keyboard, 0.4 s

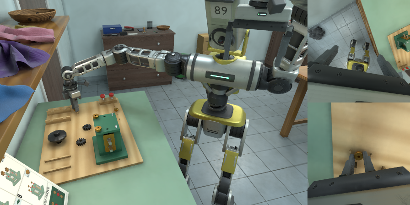R -436 635 1004, 0 100 1, 68 0 -74, 24. L 246 181 522, 0 100 0, -91 0 40, 110. Base. Camera 1486, 0 51 86, 100 0 0

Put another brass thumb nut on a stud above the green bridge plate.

R> d3 r13 s1 q4 x24
